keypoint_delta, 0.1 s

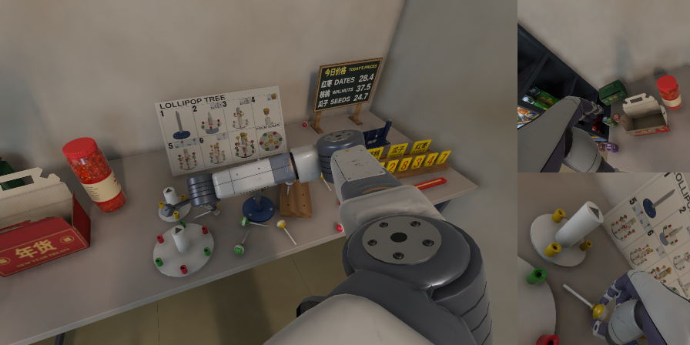R -137 608 515, 24 97 10, -38 0 92, 12, tips 15 28 124, 15 66 125, 7 45 63, -10 42 56, -22 42 51. L -482 86 237, 0 100 0, 75 0 -66, 96, tips 15 12 123, 21 -106 124, 4 -106 125, -13 -107 122, -28 -104 102. Base. Head -48 42. Camera 633, 0 66 75, 100 0 0

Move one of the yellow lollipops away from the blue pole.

R500505500495500511505500489t500509498i501492498m500500500r500499500l500500500 B500500500 E501500
